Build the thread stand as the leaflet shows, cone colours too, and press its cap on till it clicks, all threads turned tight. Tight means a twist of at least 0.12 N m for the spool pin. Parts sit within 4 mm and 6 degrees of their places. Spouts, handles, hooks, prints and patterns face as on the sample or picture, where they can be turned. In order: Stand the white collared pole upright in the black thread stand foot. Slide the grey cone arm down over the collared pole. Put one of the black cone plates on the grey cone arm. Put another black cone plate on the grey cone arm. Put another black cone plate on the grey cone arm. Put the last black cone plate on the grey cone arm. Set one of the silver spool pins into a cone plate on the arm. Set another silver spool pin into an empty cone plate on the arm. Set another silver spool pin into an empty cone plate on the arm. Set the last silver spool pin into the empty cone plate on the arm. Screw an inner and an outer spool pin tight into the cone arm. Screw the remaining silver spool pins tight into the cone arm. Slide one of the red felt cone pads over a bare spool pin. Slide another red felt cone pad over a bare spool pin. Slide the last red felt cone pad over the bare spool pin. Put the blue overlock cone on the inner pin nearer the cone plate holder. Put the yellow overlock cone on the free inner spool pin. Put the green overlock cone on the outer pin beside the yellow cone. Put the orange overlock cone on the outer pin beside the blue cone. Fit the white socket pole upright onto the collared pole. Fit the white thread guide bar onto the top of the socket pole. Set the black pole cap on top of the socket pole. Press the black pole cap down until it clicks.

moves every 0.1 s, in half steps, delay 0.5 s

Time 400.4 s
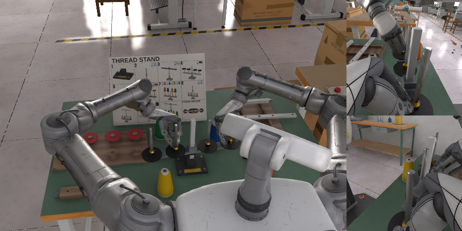C540 R549726486519586452407500463017t515528634i516576636m507547582r489544571e625678464 L497727482521579443406500465000t517458635i518445635m507453576r489456568e415669433

Lt502482493i502515493m500500499r500500499
Lt502482493i501516493m500500498
Lt502484494i501514494r500499499
Lt501489496i502508497
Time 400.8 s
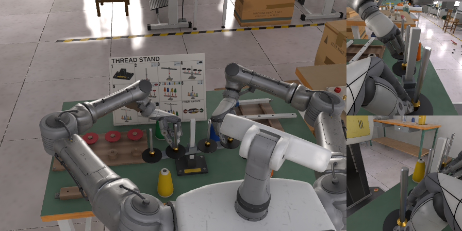C540 R548726488528586457416501446017t515528634i516576636m507547581r489544571e617677467 L497727482521579443406500465000t517458635i518446635m507453575r489456566e415669432

Lt501493498i501505498m500500501r500500501
Lt501493498m500500502
R505498496 L506502487t501491498i501507498r500501502
Lt501490497i501508497
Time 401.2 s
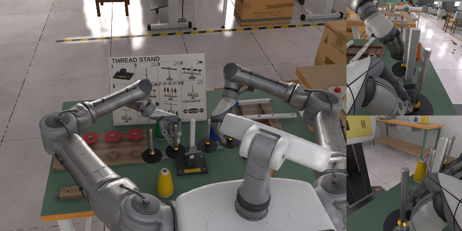C540 R548726488529586458416501446017t515528634i516576636m507547580r489544571e617677467 L497727482521580443406500465000t517457634i518446635m507453573r489456565e415669432

Lt501489496i501509496
Lt501487496i502511496r500500499
Lt501486495
Rt500501500i500498500 Lt501485495i502513495
R500502500497498501500t500504500i500496500 Lt501484494i502514494m500500499
R498506503496496502500i500496500 Lt502483494i503515494r500500499
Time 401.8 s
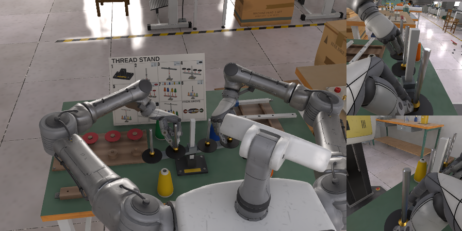C540 R549726488529586458416501446017t515528634i516576636m507547580r489544571e617677466 L497726481521579443406500465000t517457634i518446635m507453574r489456567e415669432

R499504502497496501500t500503500i500496500 Lt502482493i503516493
Rt500499500i501496500 Lt502481493i503517493m500500499r500499499
R502496497500502500500i501496500 Lt502480492i501518491
Ri500496500 Lt502484494i502514494
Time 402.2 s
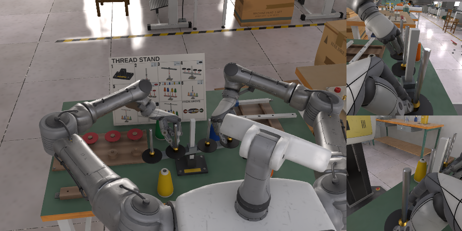C540 R549726488529586458416501446016t515529634i516575636m507547580r489544571e616677467 L497726481521579443406500465000t517457634i518446635m507453574r489456566e415669432

R502498497502504501500t500499500i500496500 Lt502483494
Ri500496500 Lt502482493i502515493
R502498497500502500500i500496500 Lt502481493i501517493
R502498497500504500500i500496500 Lt502480492i500518492
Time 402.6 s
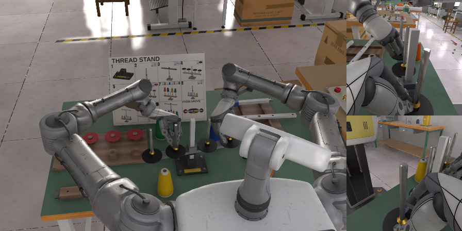C540 R548727489529585456417500444012t515530634i517570636m507547580r489544571e615678467 L497726482521579443406500465000t517457634i518447635m507453573r489455565e415669432

R502498497500504500500i500496500 Lt502481493i502516493m500499499r500500499
R502498497500504500500i501495500 Lt502480492i503517492
R502498497500504500500t501507499i501494498m500500499r500500499 Lt503478492i504519492
R502498497500506500500t503518495i503483492m500500497r500500497 Lt503477491i504520491
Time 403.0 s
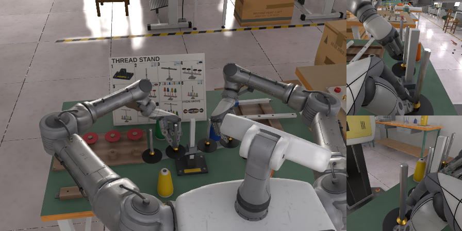C540 R548727489528585456416500446011t515529634i517565636m507547580r489544571e616678467 L497726482522580443406500465000t517457634i521446635m507453573r489455565e415669432

Rt505528491i505473486m500500496 Lt503476491i504522490
R503496499502504501500t506529489i506471484r500500497 Lt502485496i502511496
Ri506470485m500500497r500500497 Lt503473489i505524488
Rt506529489i507469484m500500497r500500497 Lt501491498i501504499r500500501
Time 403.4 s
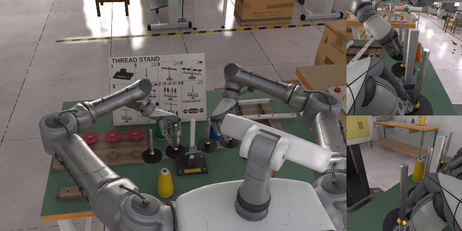C540 R548727489527585455414500449009t515529634i517562637m507547580r489544571e617678467 L497726481521580443406500465000t517457634i519446635m507452572r489455564e415669432

Rt506531487i507467482m500500497r500500497 Lt501493498i501503499m500501503r500501503
Rm500500497r500501497 Lt502483494i502513495
R501496498500504500500m500500497r500501497 Lt503475490i504522490m500500501r500500501
R503496499500514500500t503531487i507465481m500500497r500501497 Lt503473489i504524489m500500498r500499498
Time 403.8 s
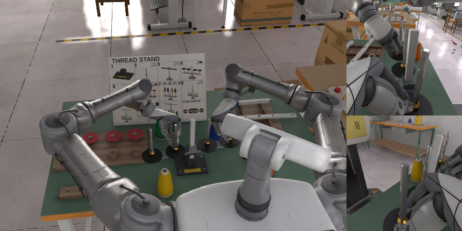C540 R548727489525585454413500451005t516533633i517560635m507547576r489544568e618678466 L497726482521579443406500465000t517457635i518446635m507452572r489455564e415669432

R504494500500524500500t503532487m500500497 Lt504466484i506531483m500500497r500499497
R504494500500530500500t503531487i507466482m500500497r500501498 Lt505465483i507532482m500500497
R504496500499530502500t503531487m500501498 Lt504465482i506533481m500500497r500499497
Rt503531487m500501498r500502499 L507504488t505464482i507534481m500499497
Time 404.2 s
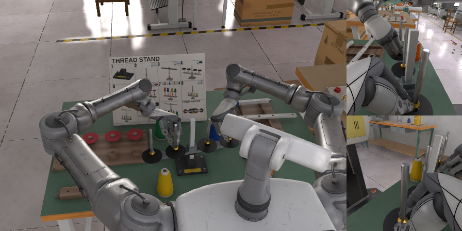C540 R548727489525585454412500452005t516533633i517560635m507547573r489544564e618678466 L497726481521579443406500465000t517457635i518446635m507453575r489456566e415669432

R503494499502506501500t503531487 Lt505463481i507534480r500499498
Rt503531487 Lt505463481
Rt503531487 Lt505463481m500499499r500500499
R502496501500500500500t503531487 Lt505463481
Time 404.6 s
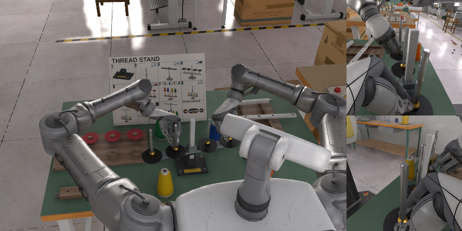C540 R548727489517585450405500468004t516533633i518560635m507547569r489545561e626679464 L497726481521579443406500465000t517456635i518447635m507453571r489455564e415669432

R500494504500498500500t502531487 Lt505462481
R500494507t502531487 Lt505462481
R500494507500504500500t502531487 Lt500497500i499498501m500501503r500501502
R501494506500510500500t502531488 Lm500502506r500502505
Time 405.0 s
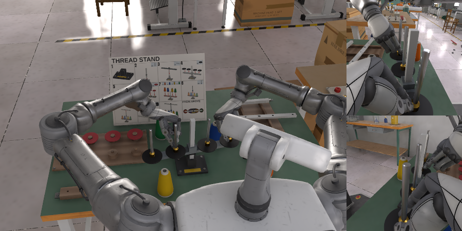C540 R548727489514585450404499473004t516534633i517560636m507548568r489547560e627679463 L497726481521579443406500465000t517456635i519447635m507452569r489454561e415669432

R502494504503516499500t502531488e512494496 Lm500502508r500502507
R504494505503522499500t502531487 Lm500501507r500501507
R504494505502526501500t502531487 Lm500500505
R504494505500524500500t502531487 Lm500500503r500500503
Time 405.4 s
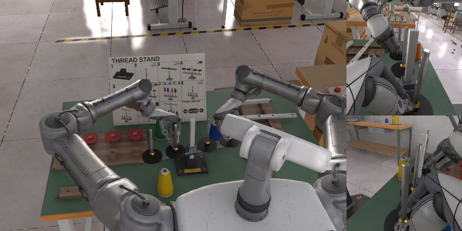C540 R548727490514585449404499472004t516534633i517560636m507548568r489547560e626679464 L497726481521579443406500465000t517457635i519447635m507451568r489454561e415669432

R504494505500516500500t502531487 Lt501495498i500502499
Rt502531487 Lm500500501
Rt502531487 Lt501497499i500501500
Rt502530487i507466481
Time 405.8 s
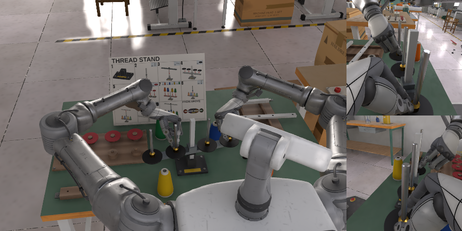C540 R548727490508585448401500484004t516534633i518560636m507548568r489547560e632678461 L497726481521580443406500465000t517457636i518444636m507453577r489456569e415668432

R502494504502504501500t502530487 Lm500500501
R504494505502516501500t502530487 Lt502480493i503516494m500500499r500500499
R506494506502528501500t502530487e530490486 Lt503478491i504519492m500500497r500500497
R506494506502530501500t502530487 Lt501489497i500507498
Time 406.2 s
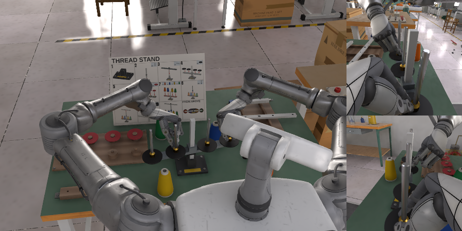C540 R548727490503585447400500493004t516534633i518560636m507548568r489547560e634678460 L497726481521579443406500465000t517458635i518445635m507453579r489456571e415669432

R506494506502526501500t501530488i506467482 Lt501497499i500499500r500500499
R505494508500516500500t501529488 Lt502486496i502510497m500500499r500500499
Rt501529488 Lt501497499i500499500m500500501r500500501
Rt501528488 Lm500500502r500500502
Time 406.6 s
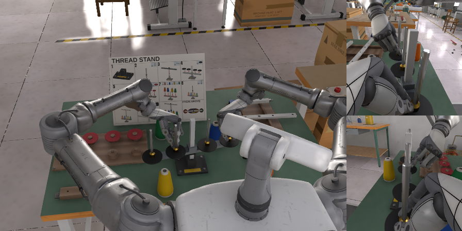C540 R548727490499585447400500501003t516534633i518559635m507548568r489547560e638677458 L497726481521579443406500465000t517457635i519446635m507453579r489456570e415669432

Rt501529488 Lt503471488i504525488m500500499r499500500
Rt501528488 Lt505463482i507536480m500500497r500500497
R504494505t500519493i503479490 Lt504466484i506531484
R503494502502498501500t500504499i501495498 Lt503471488i504525488m500500497r500500497
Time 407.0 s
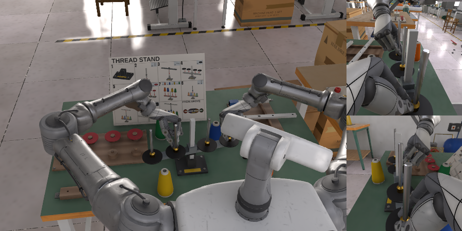C540 R548727490491584447401500516001t516536633i519558635m507548568r489547560e642676456 L497726481521580443406500465000t517457635i519445635m507453577r489456568e415669432

R503496499501496503500t500499500i500501500 Lt503473488i504523489m500500497r500499497
Lt501488496i501508497
Rt500499500i499502500 Lt501494498i500502499m500500501r500500501
R500494500501502498500 Lt501487496i501509497m500500503r500501503
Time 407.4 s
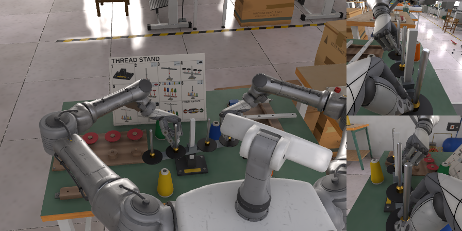C540 R548727490491584447401500516001t516536633i519558635m507548568r489547560e642676456 L497726481521579443406500465000t517456635i519446635m507453575r489456567e415669432

R500492500499504497500t500498499i500502499 Lt504468486i506528486m500499501r500500501
R501492498t499495500i499509499m500499505r500498504 Lt504465483i506532483m500499498r500499498
R501492498t499493500i498513499r500497507 Lt505461481i508536479m500500497
Rt499493501m500499508r500497507 Lt505461481m500500497r500499497
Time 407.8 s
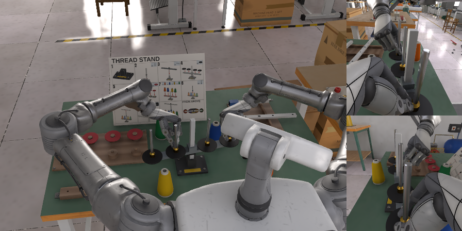C540 R548727490491584447401499514006t516533633i519561636m507548568r489547560e642677456 L497726481521579443406500465000t517457635i518446635m507453572r489455564e415669432

Rt500498501i499504501m500500506r500499506 Lt505461481m500500497r500499497
Rt500502501m500501504r500500504 Lt501497499i500498500m500500501r500500501
Rt501504500m500500502r500500503 Lm500500505r500502505
R502498497502496501500m500500503 Lt502482493i502514494m500500506r500502506
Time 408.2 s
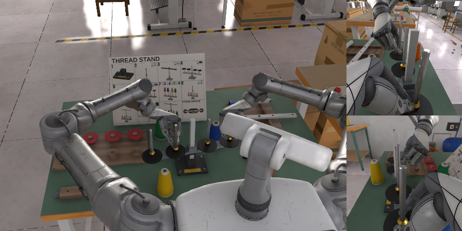C540 R548726490491584447401500516013t515528633i518567635m507548570r489546562e643676456 L497726482521579443406500465000t517456635i518447635m507452573r489455564e415668432

R500498496502484501500t500503499i500497499 Lt505462481i507535481m500500501r500500501
R499498497500472500500t501511498i501488497m500500501r500500499 Lt505461481i508537479m500500497r500499497
R498498499500466500500t500501500i500498500m500500501r500500501 Lt505461481
R497498498503464499500t500503500i500497500r500500501 Lt505461481m500500497r500499497
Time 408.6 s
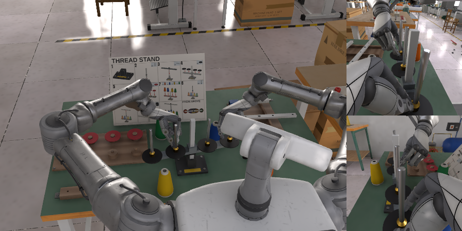C540 R548726490491584447401500516019t514525634i516575636m507547577r489544570e642676456 L497726482521579443406500465000t517457635i518445635m507453571r489455563e415668432

R497498498503462499500t499498501i499505501r500500501e438504528 Lt505461480m500500497r500499497
R498498496500462500500 Lt501498499i500498500m500500499r500499500
R498498496500462500500 Lm500500504r500501504
R498498496503464499500 Lt502478491i503518492m500500505r500502505
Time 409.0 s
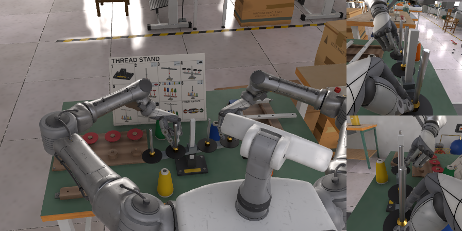C540 R548726490498584446400499502009t515531633i517567634m507547579r489544571e636677459 L497726481521579443406500465000t517456635i518447635m507453573r489455564e415668432

R498496496503470499500 Lt505462481i507535481m500500501r500501501
R499496497500478500500 Lt505461481i507537479m500500497r500499497
Lt505461481r500499497
R502500497501496498500 Lt505461481m500500497r500499497
